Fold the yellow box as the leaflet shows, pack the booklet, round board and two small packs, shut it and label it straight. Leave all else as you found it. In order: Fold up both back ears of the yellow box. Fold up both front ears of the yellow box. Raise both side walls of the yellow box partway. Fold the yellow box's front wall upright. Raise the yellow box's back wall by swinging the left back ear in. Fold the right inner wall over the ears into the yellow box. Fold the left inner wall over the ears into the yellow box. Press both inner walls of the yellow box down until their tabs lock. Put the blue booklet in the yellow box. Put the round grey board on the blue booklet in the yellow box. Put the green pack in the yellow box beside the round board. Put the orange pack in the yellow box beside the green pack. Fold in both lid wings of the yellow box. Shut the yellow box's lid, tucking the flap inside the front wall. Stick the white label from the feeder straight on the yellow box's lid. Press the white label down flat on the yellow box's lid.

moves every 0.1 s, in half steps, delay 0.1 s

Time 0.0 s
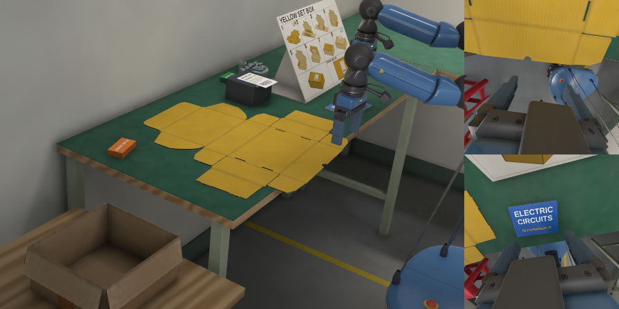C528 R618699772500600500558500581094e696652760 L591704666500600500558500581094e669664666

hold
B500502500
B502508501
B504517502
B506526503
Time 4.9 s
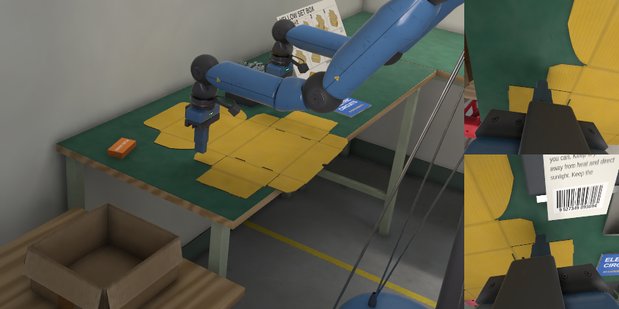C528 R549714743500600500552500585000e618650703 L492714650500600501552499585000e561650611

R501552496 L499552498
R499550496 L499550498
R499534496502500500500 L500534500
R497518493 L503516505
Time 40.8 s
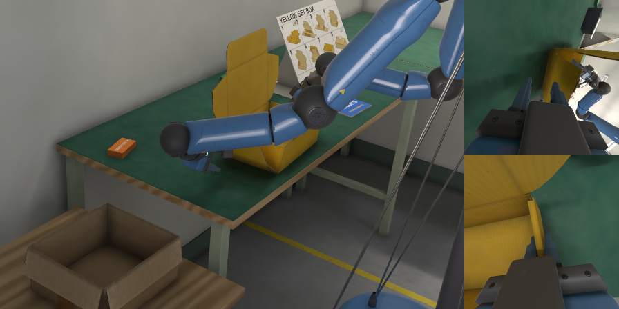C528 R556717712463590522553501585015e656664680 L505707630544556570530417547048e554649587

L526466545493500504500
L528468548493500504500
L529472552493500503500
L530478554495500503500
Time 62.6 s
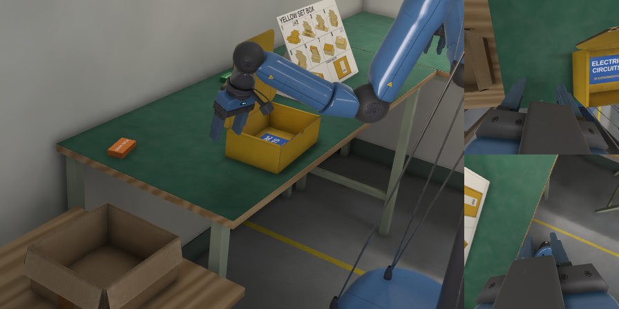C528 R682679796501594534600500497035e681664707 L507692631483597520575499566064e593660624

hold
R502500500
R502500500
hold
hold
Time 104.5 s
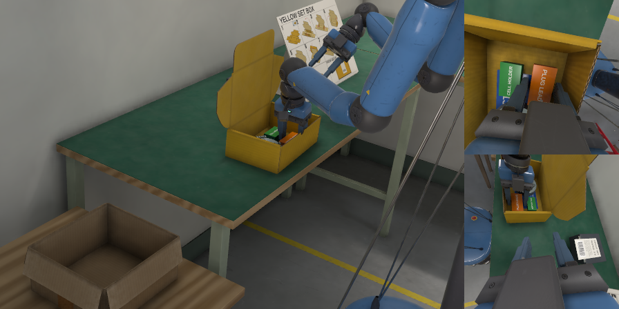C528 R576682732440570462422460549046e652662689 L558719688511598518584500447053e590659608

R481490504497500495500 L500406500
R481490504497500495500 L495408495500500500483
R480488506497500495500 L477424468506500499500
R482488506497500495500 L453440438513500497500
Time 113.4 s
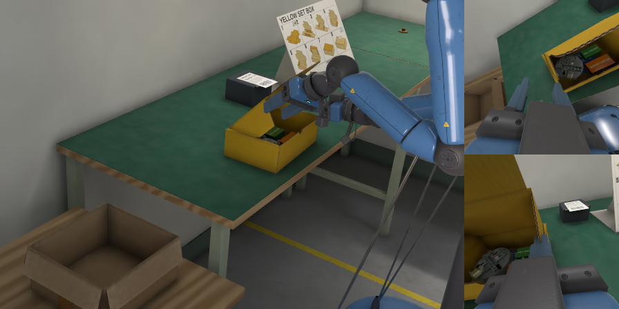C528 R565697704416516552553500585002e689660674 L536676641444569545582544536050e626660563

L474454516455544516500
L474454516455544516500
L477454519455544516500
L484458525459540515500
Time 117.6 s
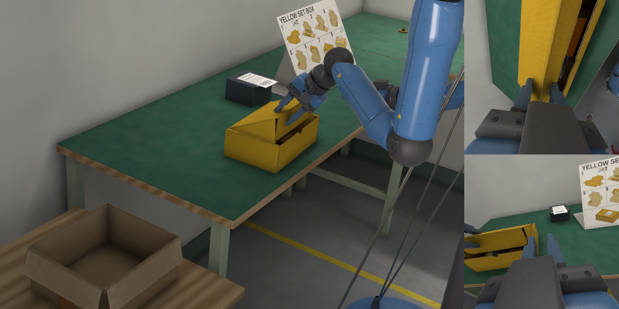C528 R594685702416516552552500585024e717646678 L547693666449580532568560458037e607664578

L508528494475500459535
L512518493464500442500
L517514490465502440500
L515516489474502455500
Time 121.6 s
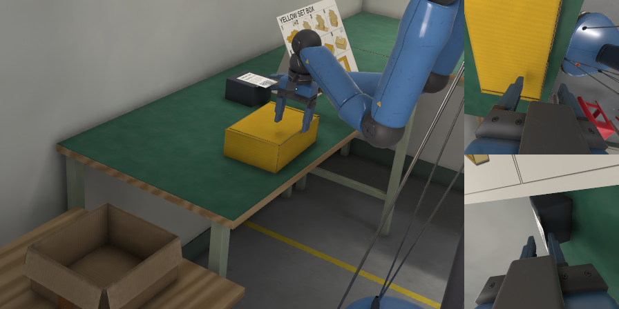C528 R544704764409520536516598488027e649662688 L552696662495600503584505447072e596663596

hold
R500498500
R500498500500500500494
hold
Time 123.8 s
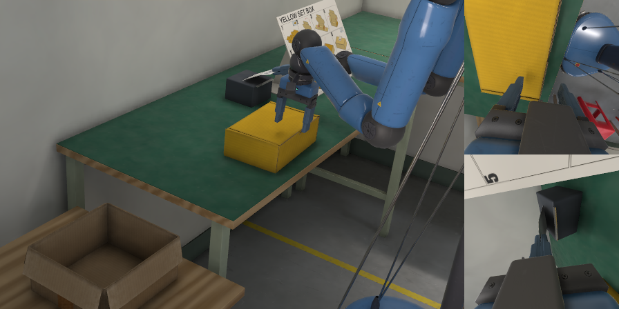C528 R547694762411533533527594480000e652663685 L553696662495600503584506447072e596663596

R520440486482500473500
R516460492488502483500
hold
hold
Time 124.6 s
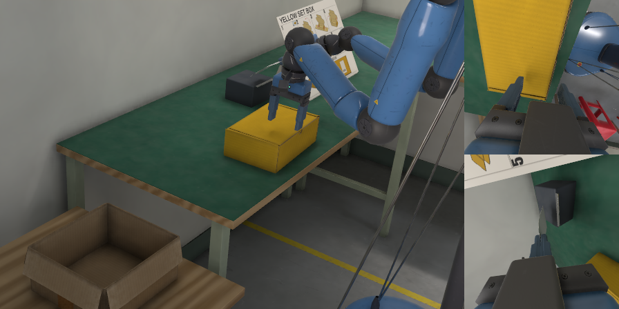C528 R550684754417548529540587471000e654664682 L544694663495600503585505447072e594662598

R502498402500496500500 L383478508499500498500
R502498404 L429486504498500500500
R502498404 L477494501
R504496402500496500500
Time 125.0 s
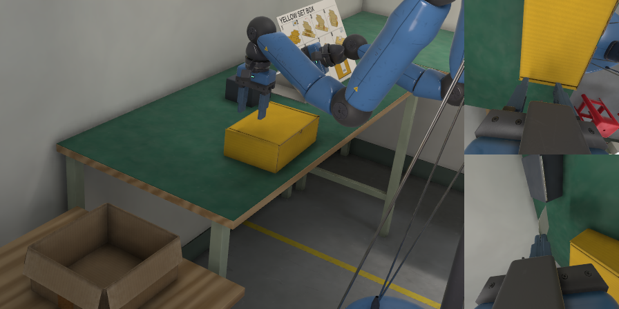C528 R550684732417548528541587472000e664664672 L524691664498600502585503447052e579656609

R504496402
R502498404498496501500
R502498404
R501500406500496500500
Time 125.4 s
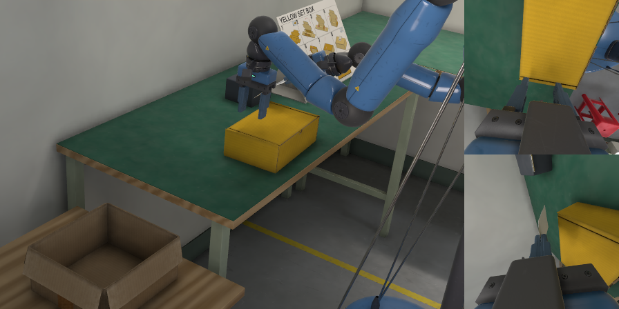C528 R551683710416548526542587472000e674663669 L525691664497600502585503447052e579656609

R502498404
R502498404
R503498410498498500500
R503498445
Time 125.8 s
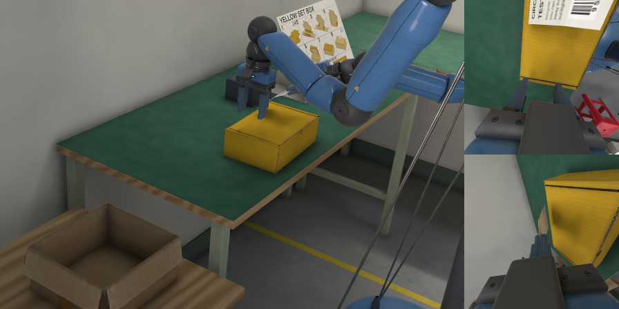C528 R551683689416548525542587473000e680663673 L525691664497600502585503447052e579656609

R500500484500498500500
hold
hold
hold
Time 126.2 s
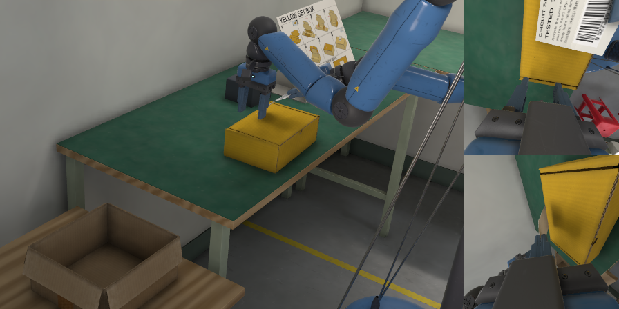C528 R551683685416548524542587474000e680663675 L525691664497600502585503447052e579656609

hold
hold
L502500500
hold
hold
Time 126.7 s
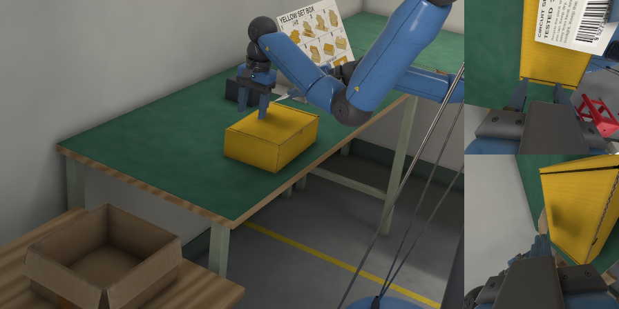C528 R551683685416548524542587474000e680663675 L525691664497600502585503447052e579656609

hold
R503506503
R505514505500502500500
R503520505
R502524500
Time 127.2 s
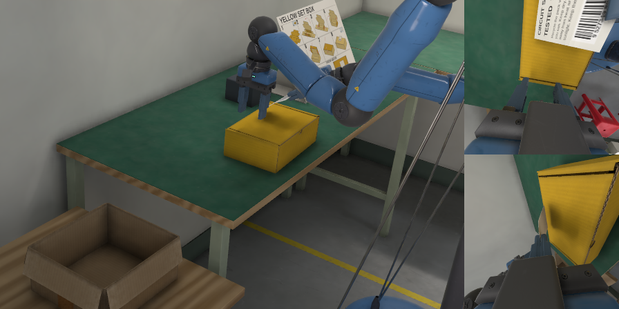C528 R552685686416548525542587473000e681662674 L525691665497600502585503447052e579657609

R504522499501500502500
R507520496503500505500
R510522494503500505500
R512522494504500507500
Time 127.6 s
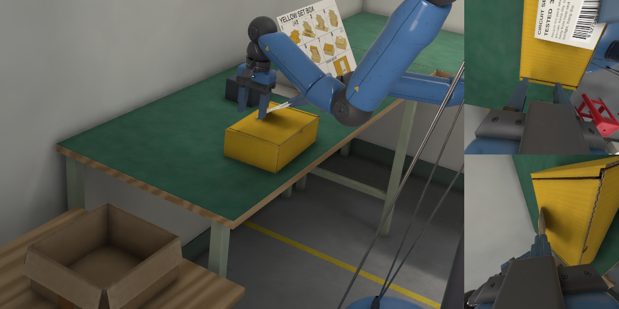C528 R553690685415546525540588475000e682662675 L525691665497600502585503447052e579657609

R512528493506500510500
R514534491506500510500
R512530493506500510500
R508520494504500507515
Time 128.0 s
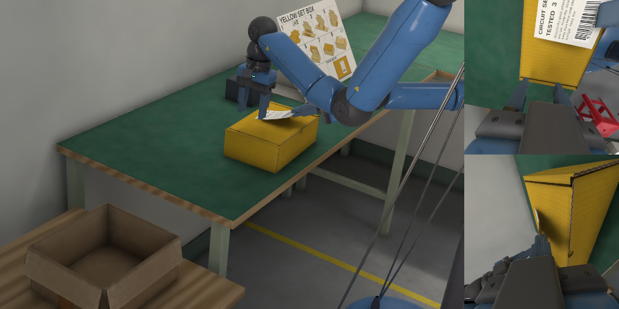C528 R556697684412539527534591479000e685661676 L525691665497600502585503447052e579657609

R505510495501500504500
R502504499
hold
hold
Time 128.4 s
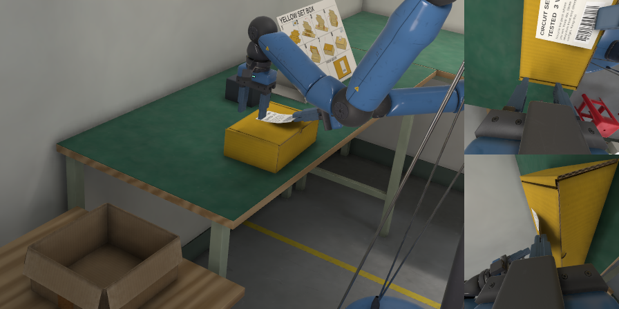C528 R556699683411536528531593480008e686661677 L525691665497600502585503447052e579657609

hold
hold
hold
hold
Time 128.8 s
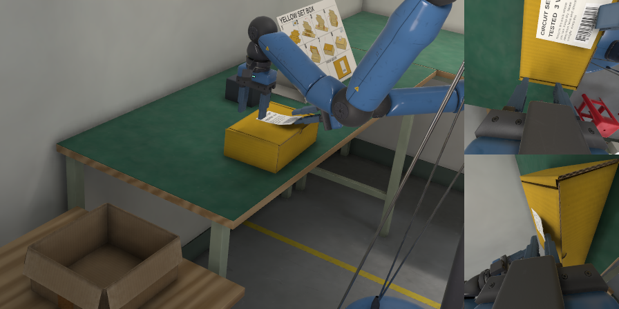C528 R556699683411536528532593480015e686661677 L525691665497600502585503447052e579657609

R519492488
R541482483500500498500 L504500507
R559472510494500490500 L530510546
R570466543488500481500 L558522585
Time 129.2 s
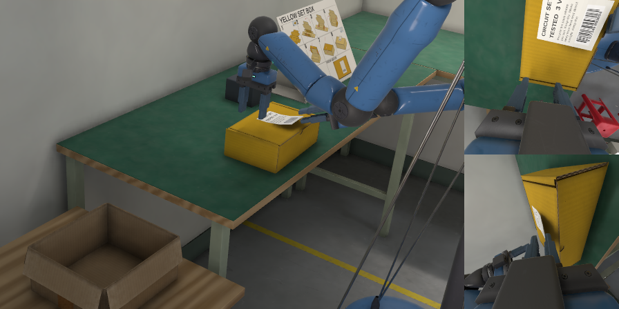C528 R562696681412538527533592479015e690660679 L526691666497600502585503448052e579656609

R573464556487500478500 L564524597
R571464558489500479500 L559522590
R565466554489500479500 L546526568
R564466552487500478500 L526532539
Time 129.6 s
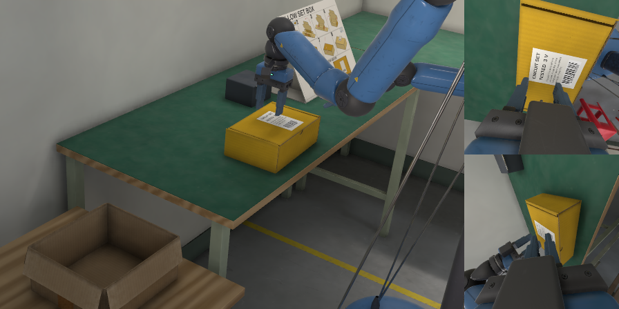C528 R579688693420555523547583470015e704654669 L540697686497600501585503447052e582654618

R559466547488500481500 L512534519
R535478527494498488500 L506530510
L503522505
L500512502
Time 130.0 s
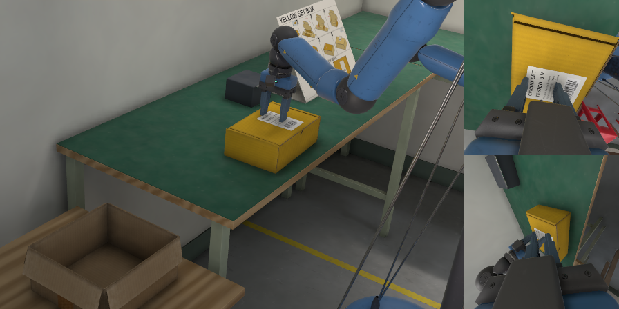C528 R589682701426565518556575465015e702652651 L542704690497600501585503447052e583653621

L500506500
L502496499
L507486496
L517488490502500500500
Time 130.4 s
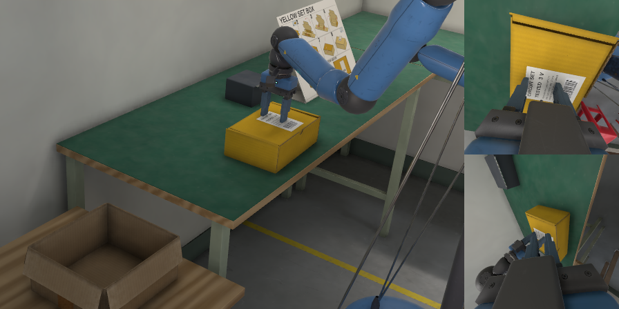C528 R589683701426565518557575465015e702652652 L543703690497600501585503447052e583653620

L524498485
L517510488
L507516496
hold
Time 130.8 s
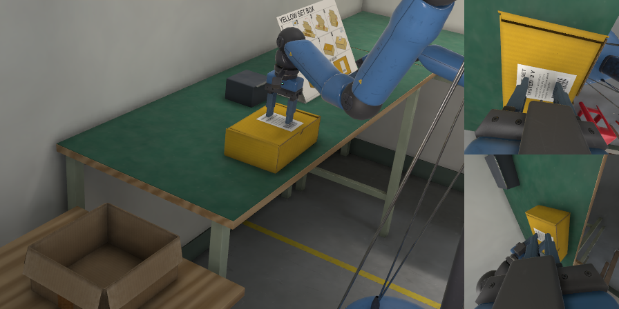C528 R589683701426565518556575465015e702652652 L547704688497600502585504447052e586655617

hold
R500500502498500500500 L502494499
L507486496
L517488490
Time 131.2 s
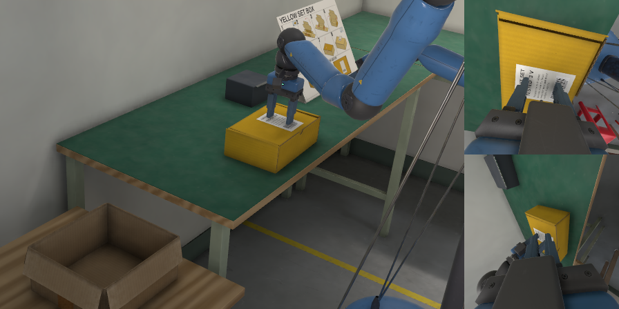C528 R589683701426565518557574464015e701652651 L547703688497600502585503447052e586655617

L524498485
L517510490
L507518496
hold
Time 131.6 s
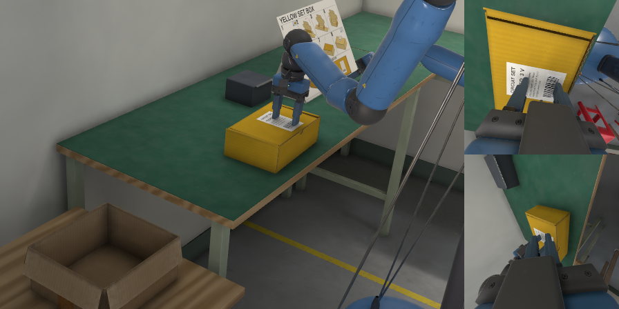C528 R589683701426565518557574464015e701652651 L551704685497600502585504447052e589657614

L500506500
hold
hold
L497480495
L493456484501500502500
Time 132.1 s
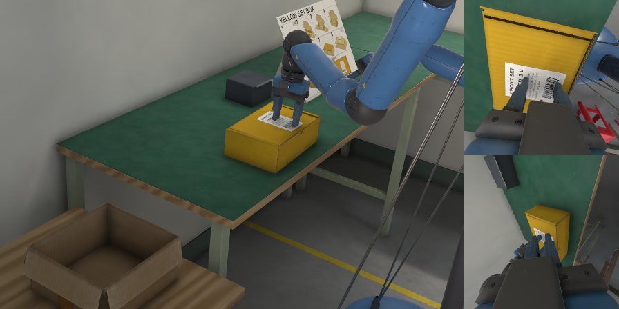C528 R589683701426565518557574464015e701652651 L551704685497600502585503447052e589657614

L483450451506500510500
L474458416510500517500
L470462399512500519500
L469464394512500519500
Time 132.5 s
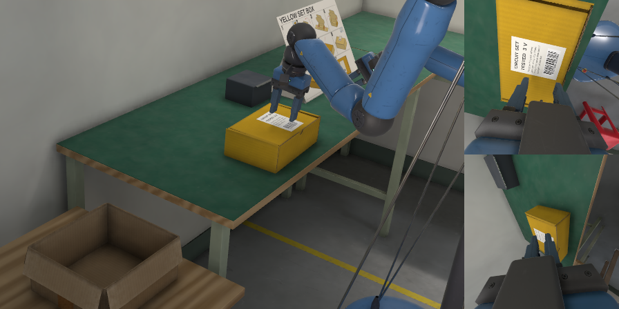C528 R589683701426565518557574464015e701652651 L546694672489599508584514448052e591660605

L469464394510500519500
L467464396510500519500
L466464398510500519500
L469466402510500519500
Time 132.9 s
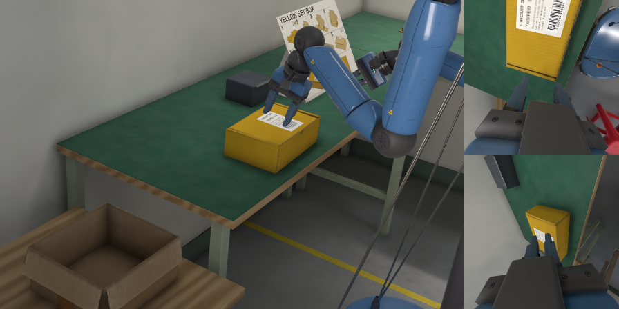C528 R589683701426565518557574464015e701652651 L539686649475595517581530450052e600664587

L484478439505500514500
L494492480
hold
hold
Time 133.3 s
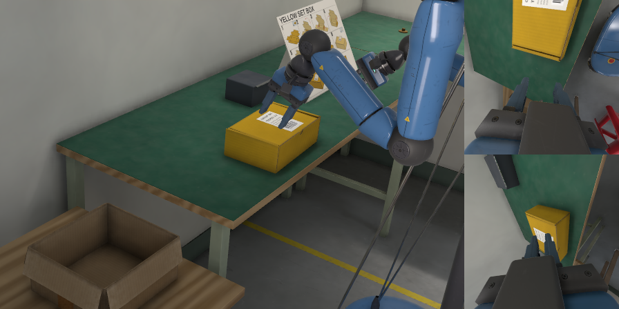C528 R589683701426565518557574464015e701652651 L536682638468593520578538451052e608664580

hold
hold
L500500498
hold
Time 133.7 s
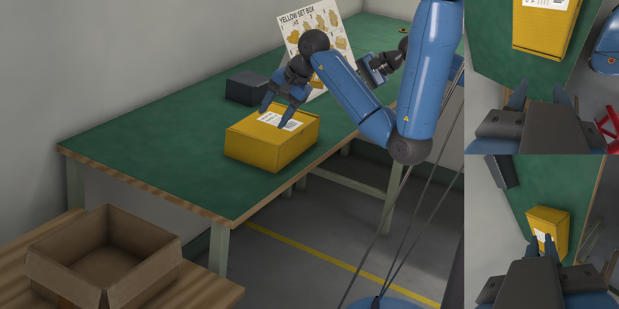C528 R589683701426565518557574464015e701652651 L536682639468593520578538451052e608664580

hold
hold
hold
hold
hold
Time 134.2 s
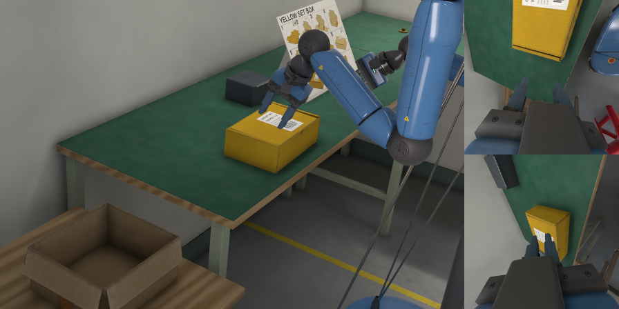C528 R589683701426565518557574464015e701652651 L536682638468593520578538451052e608664580

hold
hold
hold
hold
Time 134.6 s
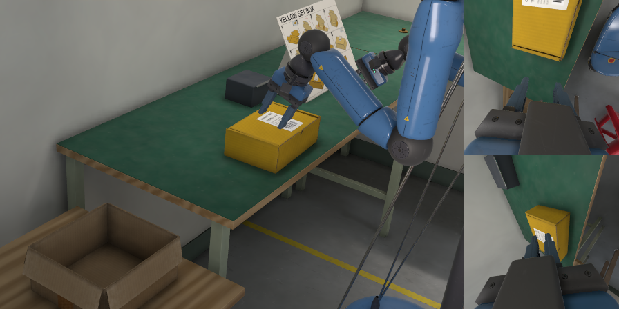C528 R589683701426565518557574464015e701652651 L536682638468593520578538451052e608664580

hold
hold
hold
hold
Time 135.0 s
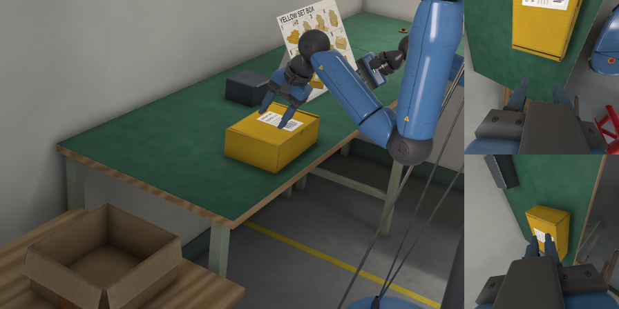C528 R589683701426565518557574464015e701652651 L536682638468593520578538451052e608664580

done
